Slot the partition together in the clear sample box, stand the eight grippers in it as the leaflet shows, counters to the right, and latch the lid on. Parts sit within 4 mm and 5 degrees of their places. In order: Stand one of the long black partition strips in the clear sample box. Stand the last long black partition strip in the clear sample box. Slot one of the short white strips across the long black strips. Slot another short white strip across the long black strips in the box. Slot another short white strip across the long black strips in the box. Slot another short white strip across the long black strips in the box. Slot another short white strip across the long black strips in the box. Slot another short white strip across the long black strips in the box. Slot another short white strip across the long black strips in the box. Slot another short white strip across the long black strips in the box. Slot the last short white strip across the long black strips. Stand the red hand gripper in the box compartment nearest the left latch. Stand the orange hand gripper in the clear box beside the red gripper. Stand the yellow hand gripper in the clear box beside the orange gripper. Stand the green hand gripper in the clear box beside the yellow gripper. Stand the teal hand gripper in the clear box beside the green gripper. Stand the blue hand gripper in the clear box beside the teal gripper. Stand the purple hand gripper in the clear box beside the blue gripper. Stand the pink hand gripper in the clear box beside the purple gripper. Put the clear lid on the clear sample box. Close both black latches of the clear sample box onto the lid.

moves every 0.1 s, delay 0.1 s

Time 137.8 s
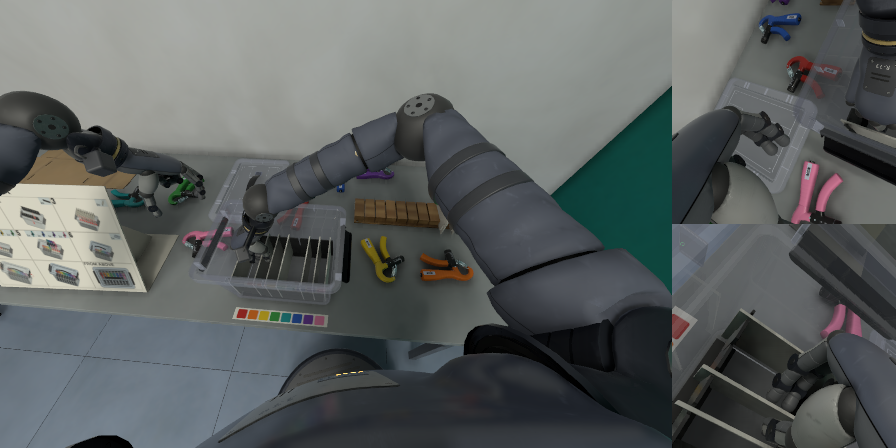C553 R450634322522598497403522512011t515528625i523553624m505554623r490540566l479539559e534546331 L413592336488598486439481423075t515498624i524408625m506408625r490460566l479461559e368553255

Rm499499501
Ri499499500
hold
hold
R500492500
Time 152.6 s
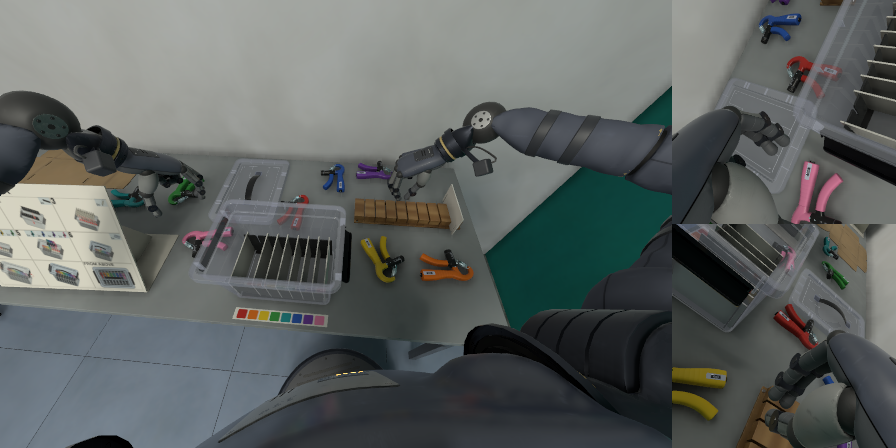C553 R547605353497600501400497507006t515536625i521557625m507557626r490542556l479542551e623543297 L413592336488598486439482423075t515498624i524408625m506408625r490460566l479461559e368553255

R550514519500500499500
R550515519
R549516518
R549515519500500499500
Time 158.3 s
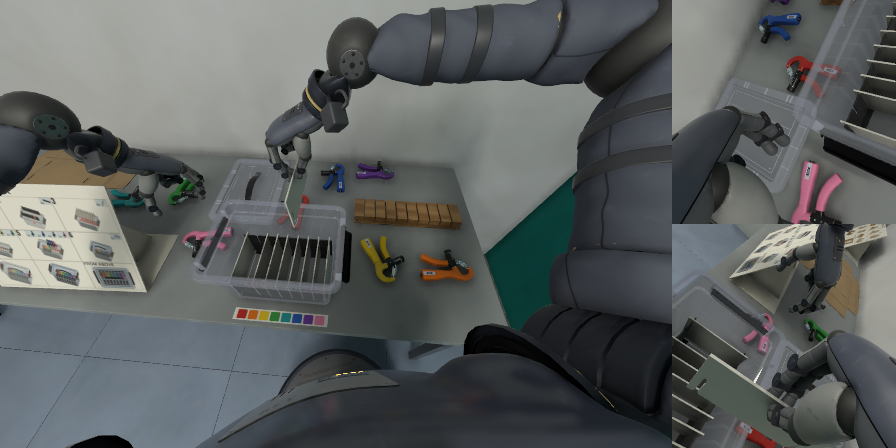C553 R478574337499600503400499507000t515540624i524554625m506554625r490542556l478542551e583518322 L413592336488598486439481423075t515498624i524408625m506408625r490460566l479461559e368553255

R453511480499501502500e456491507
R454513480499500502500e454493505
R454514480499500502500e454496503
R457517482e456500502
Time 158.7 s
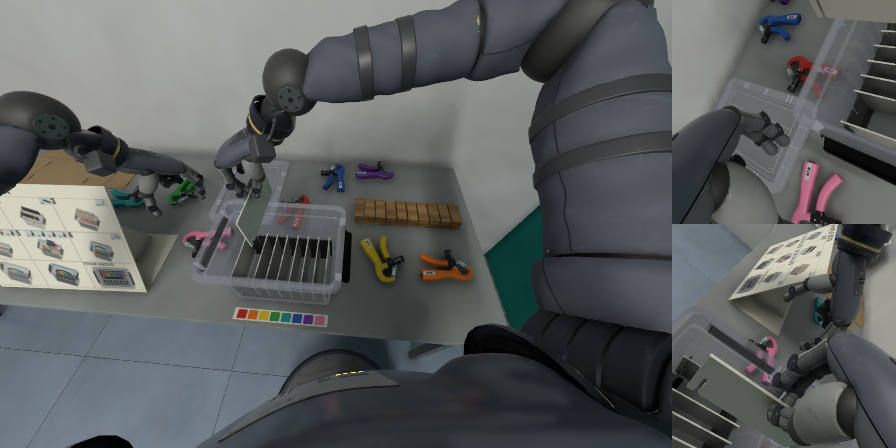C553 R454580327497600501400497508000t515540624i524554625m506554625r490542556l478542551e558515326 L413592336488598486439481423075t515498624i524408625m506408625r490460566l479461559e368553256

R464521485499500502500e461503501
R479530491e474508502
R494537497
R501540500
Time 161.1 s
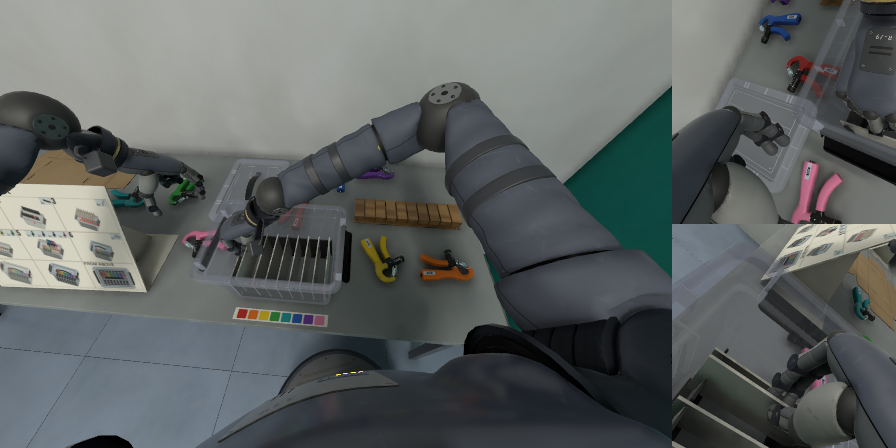C553 R444625323495600500400495505000t515540624i524554625m506554625r490542556l478542551e542543333 L413592336488598486439482423075t515498624i524408625m506408625r490460566l479461559e368553255

R502515500
R501514500
R500512499
Rt501510497i498494498m500495498r500501499
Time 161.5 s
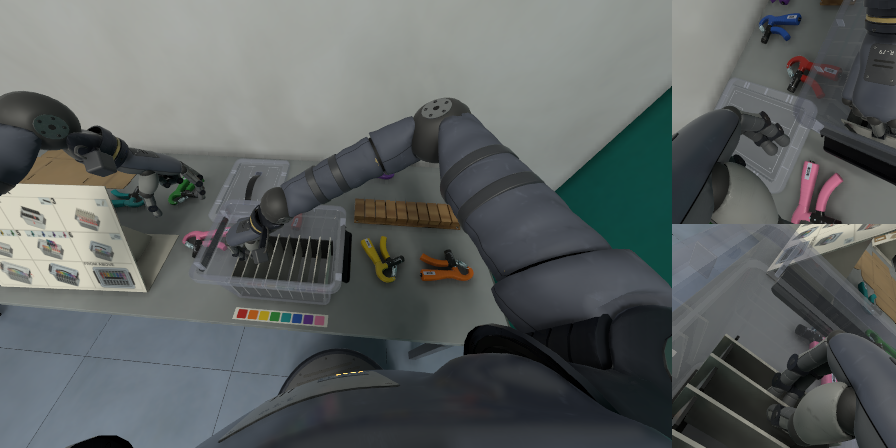C553 R444632323495600500400495505000t515541624i524555625m506554625r490542556l478542551e541549333 L413592336488598486439481423075t515498624i524408625m506408625r490460566l479461559e368553255

R501501500
hold
hold
hold
R502500500501500500500
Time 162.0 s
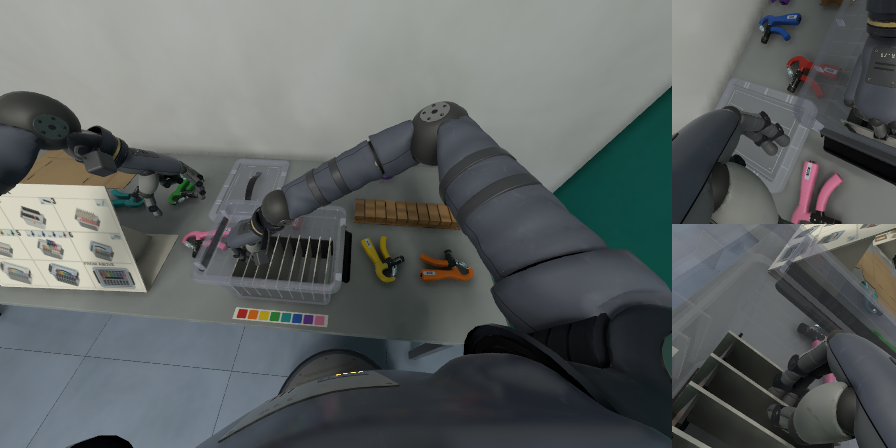C553 R444632323495600500400495505000t515541625i523555625m507554626r490543556l478542551e542550333 L413592336488598486439482423075t515498624i524408625m506408625r490460566l479461559e368553255

hold
R500500500
hold
hold
Rt501497500i500502500m500502500
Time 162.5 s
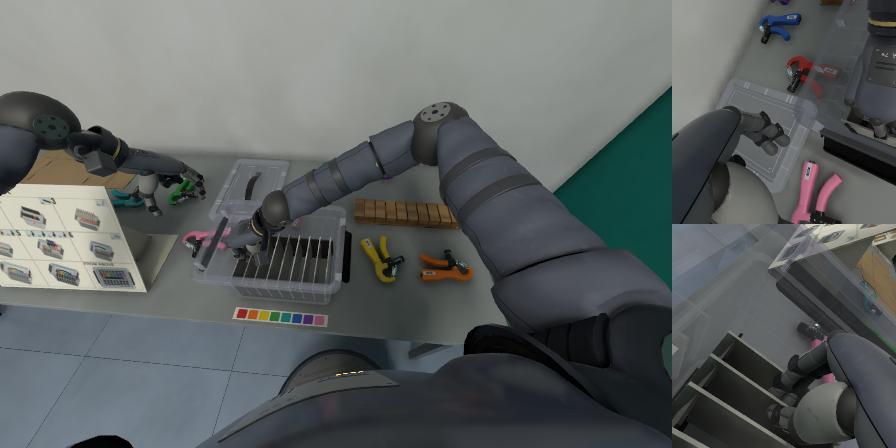C553 R444632323495600501400495505000t515540625i523554625m507554626r490543556l478542551e542550333 L413592336488598486439481423075t515498624i524408625m506408625r490460566l479461559e368553255

Rt502498499
Rm501502500
Rt502497500i500502500m501502500
R500500500t499497501i500501500m501502500
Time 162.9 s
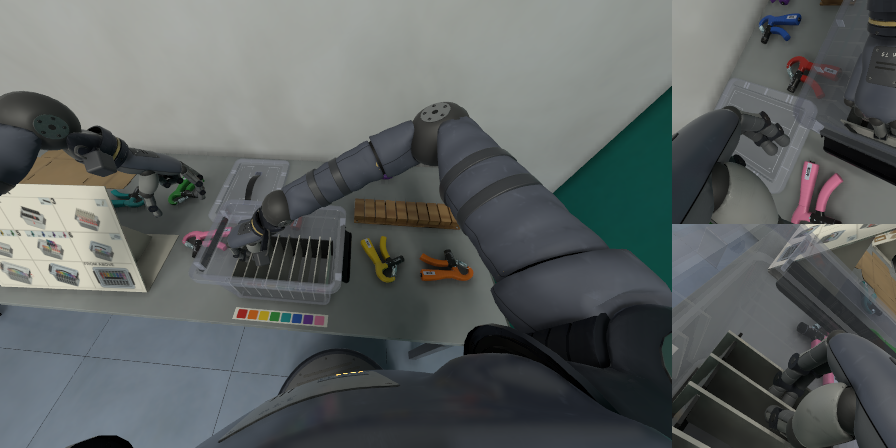C553 R444632323495600501400495505002t517538624i523556625m507555625r490543556l478542551e542550333 L413592336488598486439481423075t515498624i524408625m506408625r490460566l479461559e368553255

Rt499498501m500502500
Rm500503500
Rt499501500
hold
Ri500499500
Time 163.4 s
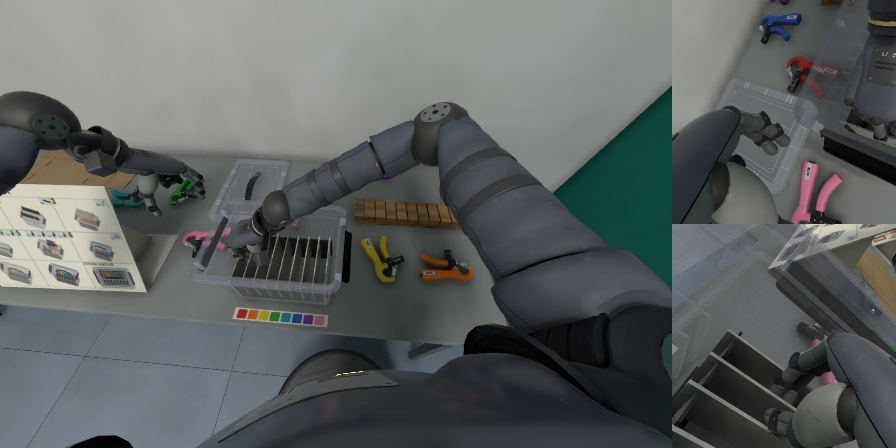C553 R444632323495600501400495505006t516536625i523558625m508557625r490543556l478542551e542550333 L413592336488598486439481423075t515498624i524408625m506408625r490460566l479461559e368553255

Ri500498499
Ri500497499
R500499500i500497499
R500493500
R500486500m500501500e501488500
R500479500e502482500
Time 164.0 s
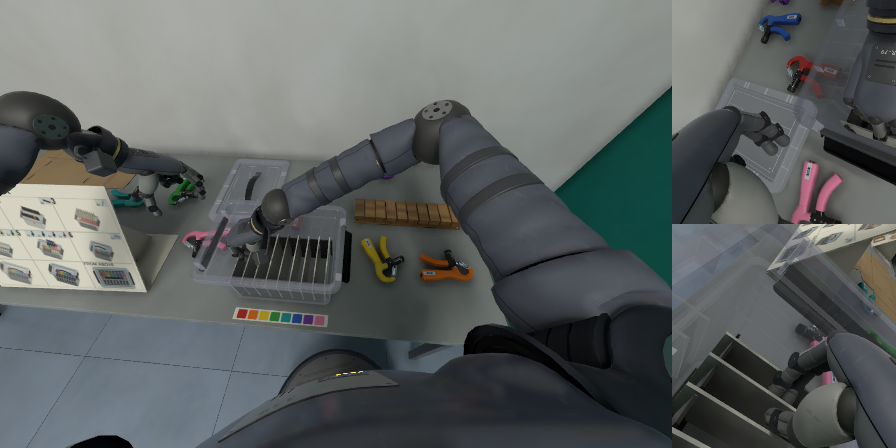C553 R444629323495600501400495505006t515537625i524556625m508558625r490543556l478542551e542547333 L413592336488598486439481423075t515498624i524408625m506408625r490460566l479461559e368553255

R501473499i499499500m500499500e501478499
R501465500i499501500e503473498
R500461500t500499500i499501501
R499461500i499501501
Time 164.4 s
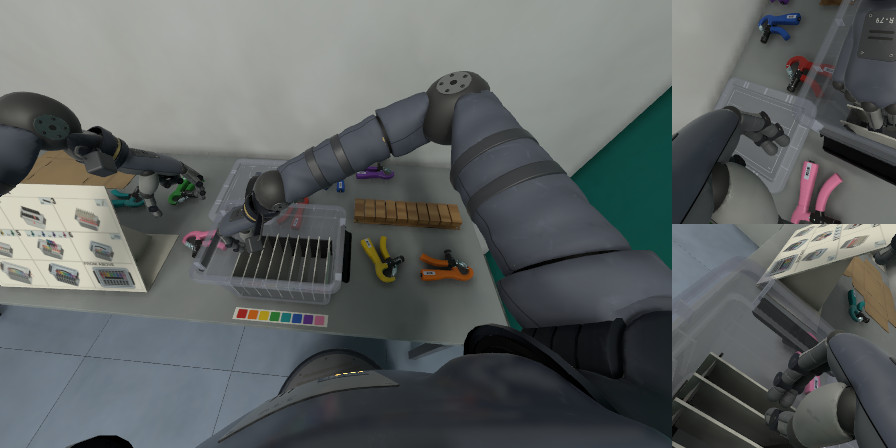C553 R444617323495600501400495506005t515537625i523556625m508557625r490543556l478542551e543540332 L413592336488598486439481423075t515498624i524408625m506408625r490460566l479461559e368553255

R500466499
R501475500
R501484500i499501500
R500492500
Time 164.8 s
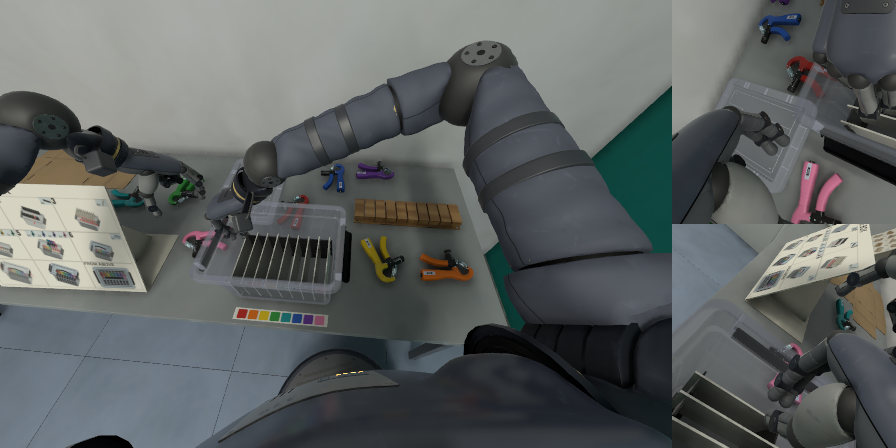C553 R444604323495600501400495505006t515536625i522556626m508557625r490543556l478542551e546531332 L413592336488598486439482423075t515498624i524408625m506408625r490460566l479461559e368553256

hold
hold
hold
R504493499502499502500t500493500i503508500m499508500r500498510l501498508e506493499 L503500504500497500500
R510484499503497504500t500484500i502514500m500516500e515488498 L506500510501493500500
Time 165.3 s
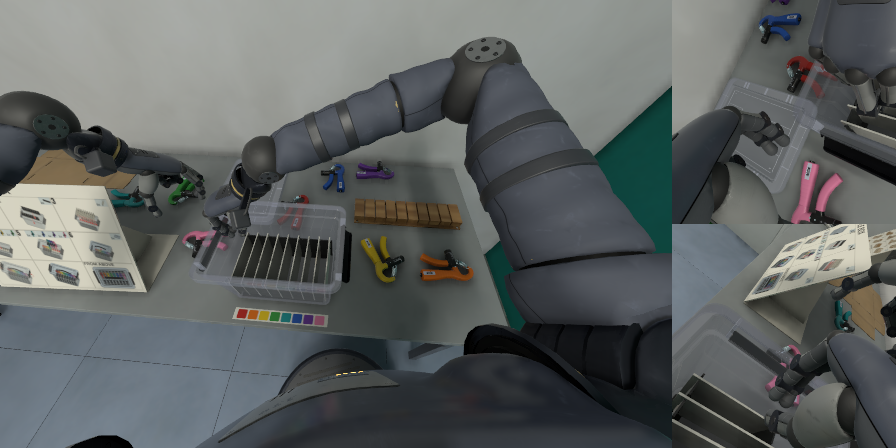C553 R444603323495600501400495505006t515536625i521557626m508557625r490543556l478542551e546530331 L413592336488598486439481423075t515498624i524408625m506408625r490460566l479461559e368553255

R517473499505495507500t500477500i502521500m499523500 L511500517501489500500
R522465498507493509500t500473500i501527500m499526500r500499503l500499502 L514500522502485500500
R524460499509492511500t500479500i501522500m499521500r500500501l500500501 L515499524503483499500
R524460499509492512500t500487499e545489492 L515500524503482499500
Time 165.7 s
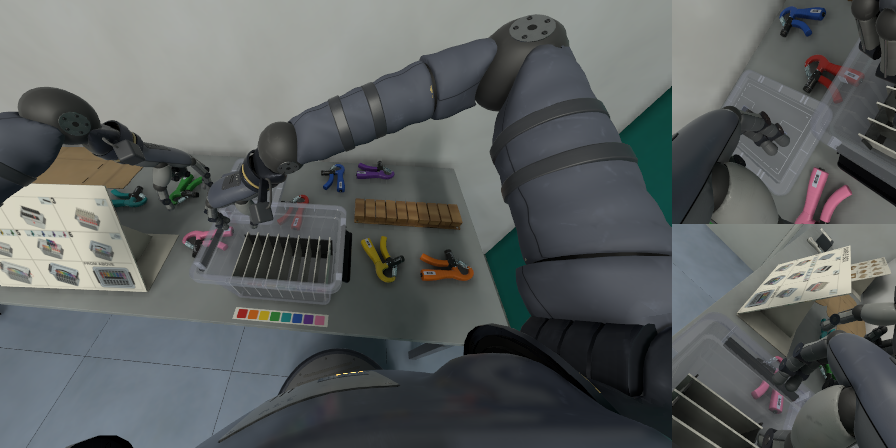C553 R450592323485599508401485498050t515514625i523578626m507580626r490540565l479539559e558525330 L417592343491599486452483414075t515498624i524408625m506408625r490460566l479461559e371552261

R524461498509491512500t500495499m500505500e543490489 L514501523502482499500
R523462499510491512500 L514502522502482500500
R522463500509491512500 L514504520503482500500
R523464500509491512500 L514505519503482499500
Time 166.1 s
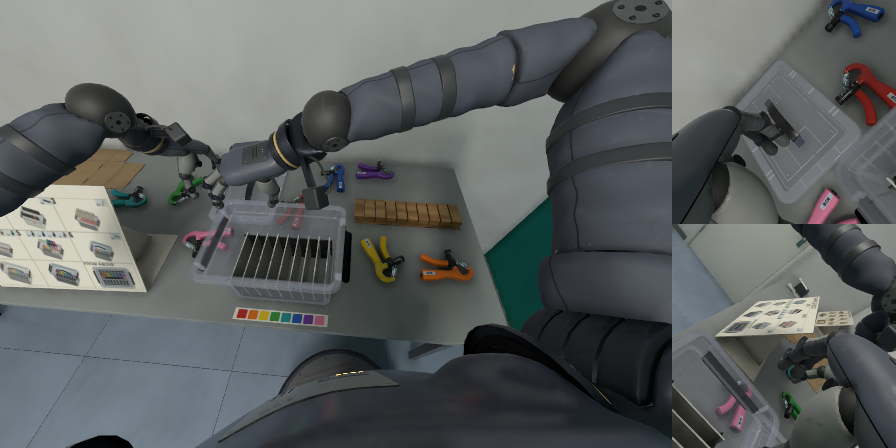C553 R460574323466592519407469482075t515502624i524592626m507592625r490540566l479539560e577521326 L424593353496599487477486404075t515498624i524408625m506408625r490460566l479461559e376552270

R523462500509491512500 L514507518503482499500
R522461500508491512500 L514508517503482500500
R522462500508492512500 L514509515503482500500
R520465501507493510500 L514510514503482499500
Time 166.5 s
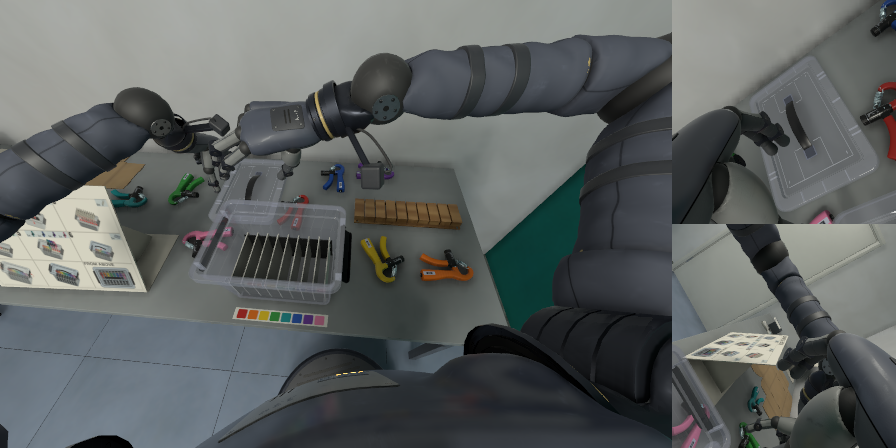C553 R470555323444579525419455463075t515502624i524592626m507592625r490540566l479539560e597531319 L431596362500600491507491401075t515498624i524408625m506408625r490460566l479461559e383554280

R515474500505495507500 L514512513502482499500e517502518
R509483500503496505500e509510496 L513513512502482499500
R503492500 L513513511503482499500
L514514510503482499500
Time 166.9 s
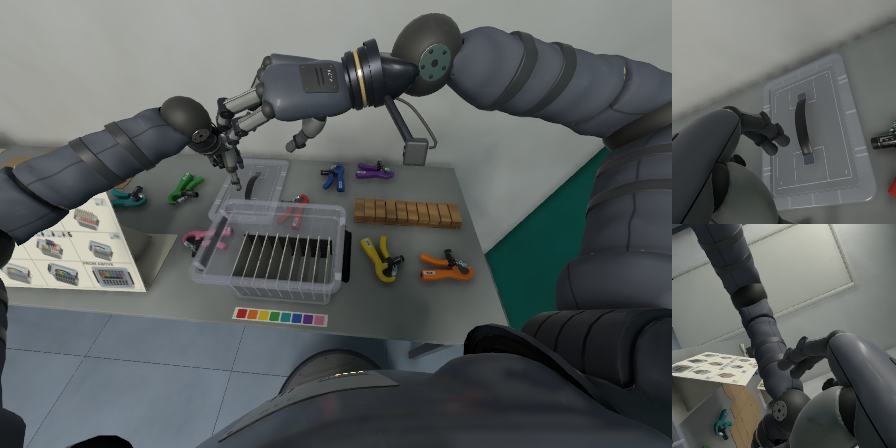C553 R476544323435571526427450454075t515502624i524592626m507592625r490540566l479539560e602536317 L437602368504600495534494406075t515498624i524408625m506408625r490460566l479461559e390556287

R499501500500500500500 L515515508502482500500
R500500500 L515515508502482500500
L515516507503482499500
L516517506503482499500
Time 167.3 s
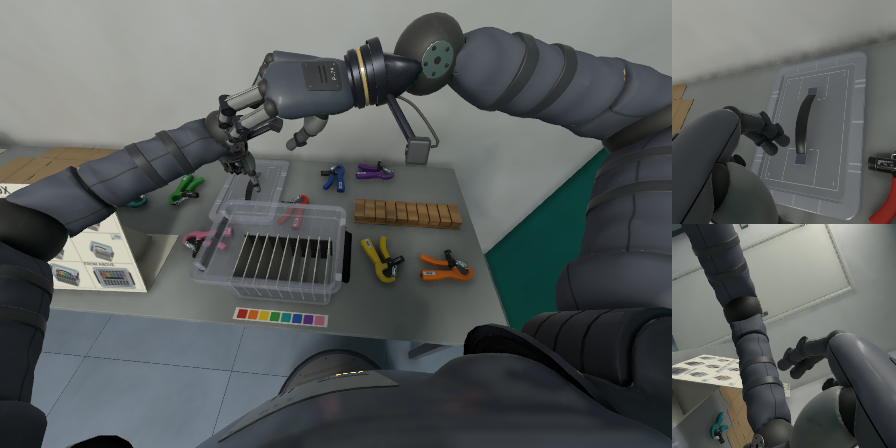C553 R476544323435571526427450454075t515502624i524592626m507592625r490540566l479539560e602536317 L444608372506600500558497419075t515498624i524408625m506408625r490460566l479461559e400560293

L516518504502482500500
L516518504502482500500
L517519503503482499500
L518520502503482499500
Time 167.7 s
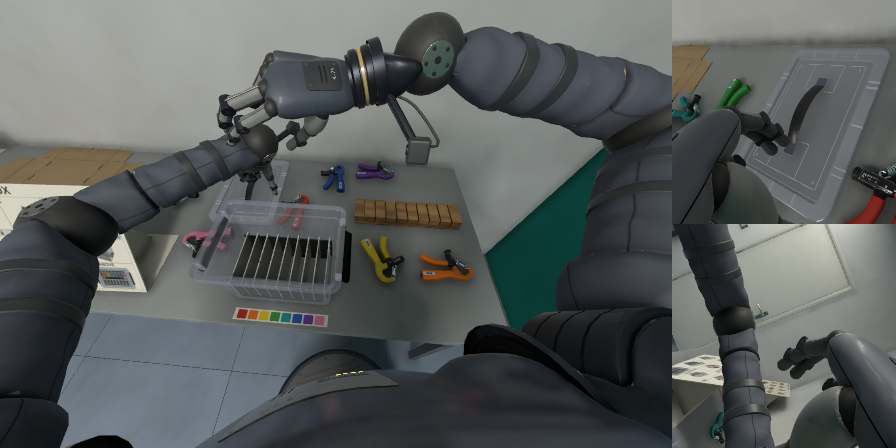C553 R476544323435571526427450454075t515502624i524592626m507592625r490540566l479539560e602536317 L451616374506600505578498437075t515498624i524408625m506408625r490460566l479461559e412566299

L518521502503482500500
L519521502503482500500e533510509
L519522501502483499500
L518520501502485499500
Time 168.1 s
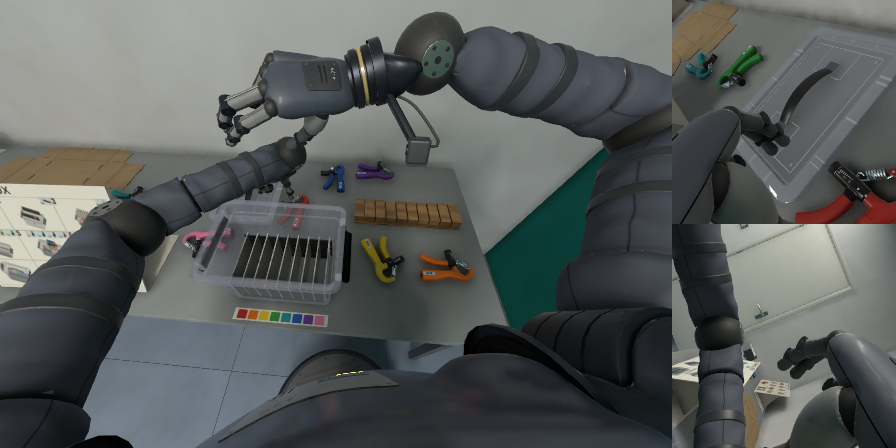C553 R476544323435571526427450454075t515502624i524592626m507592625r490540566l479539560e602536317 L459625375505599511592500461075t515498624i524408625m506408625r490460566l479461559e426571302

L514516501502489500500
L508510500501493500500
L503504500500496500500
hold
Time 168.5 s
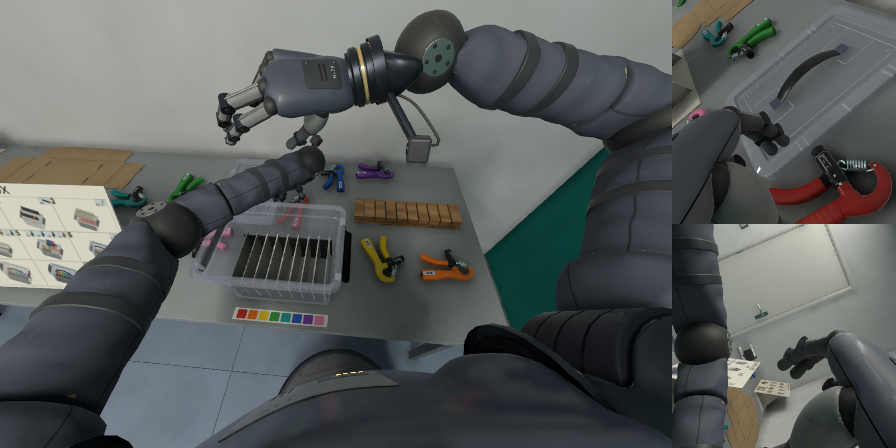C553 R476544323435571526427450454075t515502624i524592626m507592625r490540566l479539560e601536317 L463631375504599513597500474075t515498624i524408625m506408625r490460566l479461559e433573303

hold
L500500499
L500502499
L501509499
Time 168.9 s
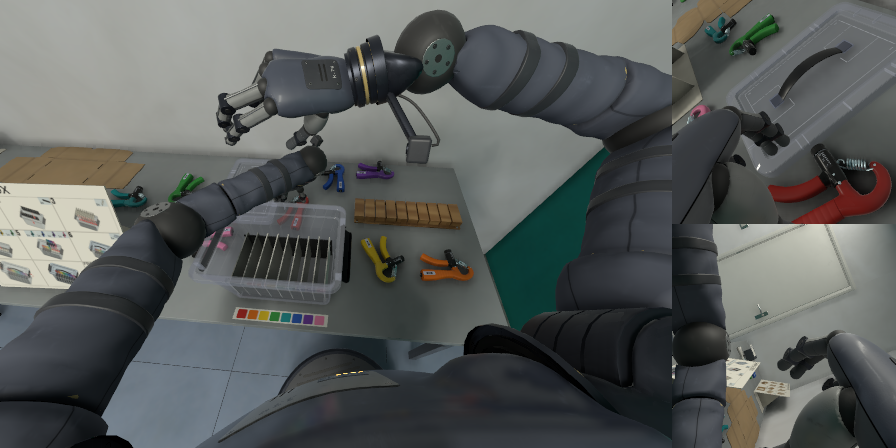C553 R476544323435571526427450454075t515502624i524592626m507592625r490540566l479539560e602536317 L464631375503599513597500476075t515498624i524408625m506408625r490460566l479461559e434574303

L502517499501501500500
L503524499
L502527499
L502525499
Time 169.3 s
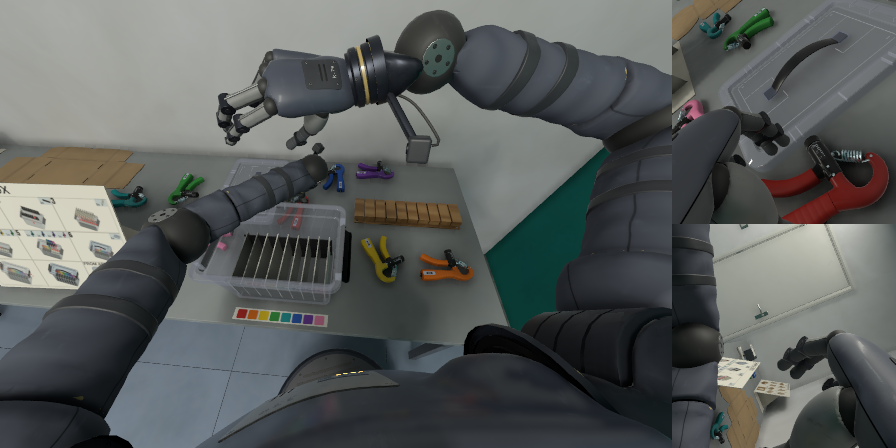C553 R476544323435571526427450454075t515502624i524592626m507592625r490540566l479539560e602536317 L465640375503599513597500475075t515498624i524408625m506408625r490460566l479461559e437579301

L501521500
L500516500
L500512499
L500506499
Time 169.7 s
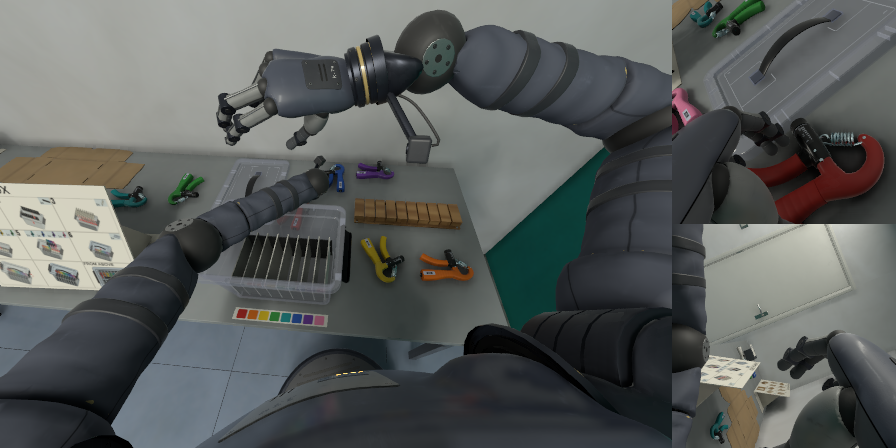C553 R476544323435571526427450454075t515502624i524592626m507592625r490540566l479539560e602536317 L465648375503599514597500475075t515498624i524408625m506408625r490460566l479461559e439582300

hold
hold
hold
L500500498e497497500
L500493498e495493502
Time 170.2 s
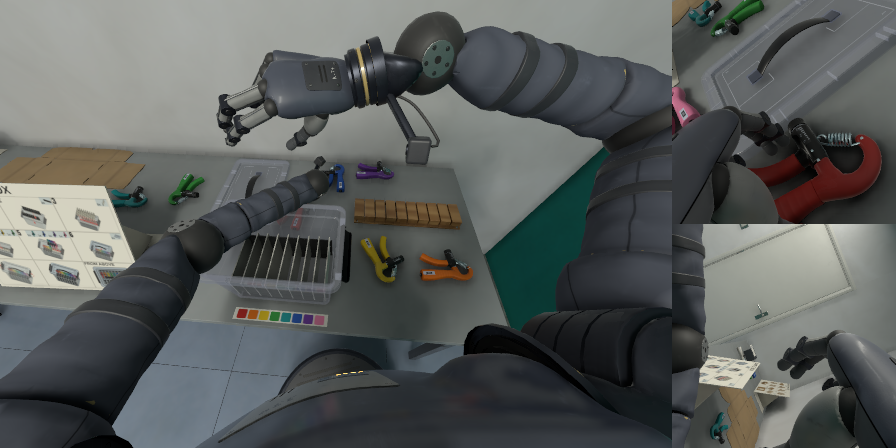C553 R476544323435571527427450454075t515502624i524592626m507592625r490540566l479539560e602536318 L465648376504599515597500475075t515498624i524408625m506408625r490460566l479461559e439582301

L500482500500500500500
L499475501
L499474500
L500475499500499500500
